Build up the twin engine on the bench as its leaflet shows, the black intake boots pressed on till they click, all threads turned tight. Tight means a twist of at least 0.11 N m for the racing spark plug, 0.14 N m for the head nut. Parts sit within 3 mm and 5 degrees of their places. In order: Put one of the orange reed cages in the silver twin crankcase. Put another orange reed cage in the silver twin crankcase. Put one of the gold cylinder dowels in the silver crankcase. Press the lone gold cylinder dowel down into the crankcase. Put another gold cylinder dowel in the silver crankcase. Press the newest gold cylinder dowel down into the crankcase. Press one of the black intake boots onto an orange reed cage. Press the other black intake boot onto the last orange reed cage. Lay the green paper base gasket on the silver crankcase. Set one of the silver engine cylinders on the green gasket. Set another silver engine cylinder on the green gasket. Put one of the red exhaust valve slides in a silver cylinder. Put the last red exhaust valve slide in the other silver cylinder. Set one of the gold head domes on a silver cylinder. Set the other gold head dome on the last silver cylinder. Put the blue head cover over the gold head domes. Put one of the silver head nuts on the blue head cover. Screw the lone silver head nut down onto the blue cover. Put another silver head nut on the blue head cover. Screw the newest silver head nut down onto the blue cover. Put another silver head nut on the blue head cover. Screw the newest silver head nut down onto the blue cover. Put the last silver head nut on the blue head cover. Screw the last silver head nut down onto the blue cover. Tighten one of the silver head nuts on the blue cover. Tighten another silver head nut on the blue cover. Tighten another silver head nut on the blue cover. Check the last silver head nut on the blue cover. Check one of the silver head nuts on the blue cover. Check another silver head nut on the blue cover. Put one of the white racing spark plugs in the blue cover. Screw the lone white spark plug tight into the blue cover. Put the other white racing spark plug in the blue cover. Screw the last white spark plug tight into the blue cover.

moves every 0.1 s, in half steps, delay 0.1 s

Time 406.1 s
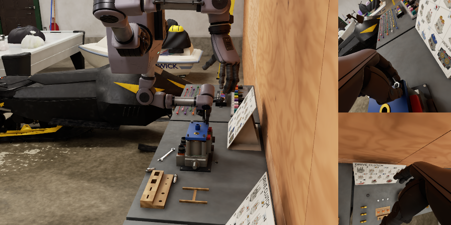C519 R534574541465589529561546435096t515488623i526605624m505606625r484606622l460602603e455516537 L545689750501600499519499402012t514467624i522440626m505441625r489460566l473462560e465642725

L500500500500484502500t500498500i500502500m500501500
L500502500500546502500t501492498i500503499m500505499r500500499l500500499
L500502500500592502500t501490497i500503498m500506498r500500497l500500497
L498502498500612500500t501490497i500505498m500506498
